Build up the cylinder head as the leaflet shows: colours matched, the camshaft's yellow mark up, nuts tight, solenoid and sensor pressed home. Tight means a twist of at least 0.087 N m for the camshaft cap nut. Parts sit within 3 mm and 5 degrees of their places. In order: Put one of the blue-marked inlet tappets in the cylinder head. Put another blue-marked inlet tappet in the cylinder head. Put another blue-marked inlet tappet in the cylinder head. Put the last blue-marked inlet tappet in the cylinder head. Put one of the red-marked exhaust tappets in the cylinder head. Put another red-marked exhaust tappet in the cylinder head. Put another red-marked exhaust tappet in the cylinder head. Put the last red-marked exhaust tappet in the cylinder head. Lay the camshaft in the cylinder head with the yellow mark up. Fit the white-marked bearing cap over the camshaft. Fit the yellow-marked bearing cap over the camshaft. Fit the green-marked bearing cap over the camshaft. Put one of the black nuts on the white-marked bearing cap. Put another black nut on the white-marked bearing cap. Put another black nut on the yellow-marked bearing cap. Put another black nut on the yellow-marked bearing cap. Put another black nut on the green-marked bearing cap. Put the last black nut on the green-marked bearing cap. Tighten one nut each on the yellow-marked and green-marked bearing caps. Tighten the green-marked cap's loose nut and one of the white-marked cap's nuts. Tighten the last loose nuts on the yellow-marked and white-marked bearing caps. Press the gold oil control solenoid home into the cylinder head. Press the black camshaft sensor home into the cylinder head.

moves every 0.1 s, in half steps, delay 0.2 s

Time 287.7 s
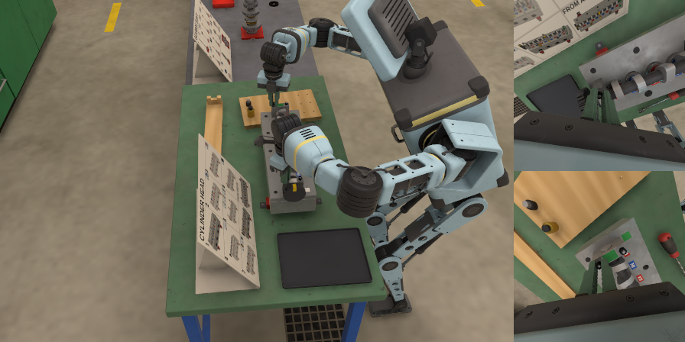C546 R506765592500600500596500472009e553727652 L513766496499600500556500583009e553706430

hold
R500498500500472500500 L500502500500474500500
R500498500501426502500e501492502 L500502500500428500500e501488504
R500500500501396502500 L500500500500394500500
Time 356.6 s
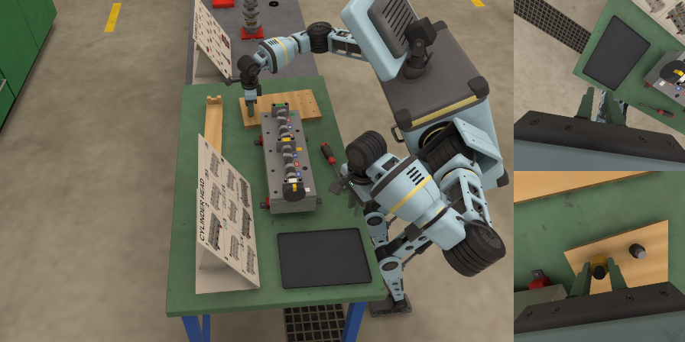C546 R483794619500600500493500600029e553732651 L555734438500600500462499593021e608709390

R503376493e497446499
R508376480e493448493
R516388463499500498500e493454490
R526410442
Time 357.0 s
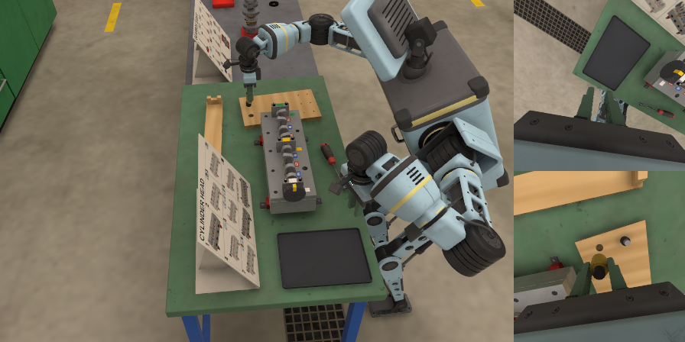C546 R483772619500600500493500600029e553723652 L555734438500600500462499593021e608709390

R536440421
R546468400
R552488388
R556498386
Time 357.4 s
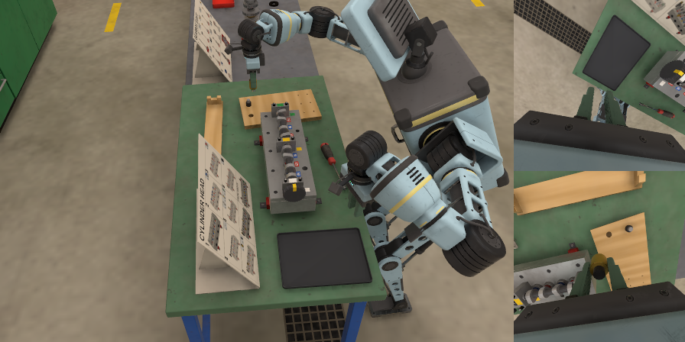C546 R489753607500600500493500600029e551715649 L555734438500600500462499593021e608709390

R558500382
R558500382e470490452
R557500380497500499500e469490446
R557498380e467490436 Le503496501
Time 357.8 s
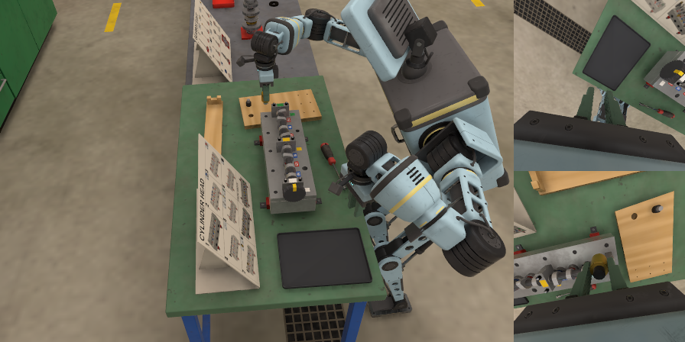C546 R499751586500600501493499600029e546714642 L555734438500600500462499593021e608709390

R558500382499500498500e465490422
R556496383
R556500383
R556500383
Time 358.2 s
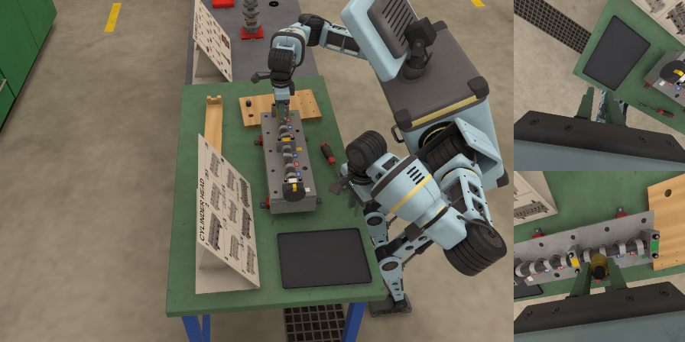C546 R511751561500600500493500600029e539712628 L555734438500600500462500593021e609708390

R555502388
R550516402
R538536424
R523554451
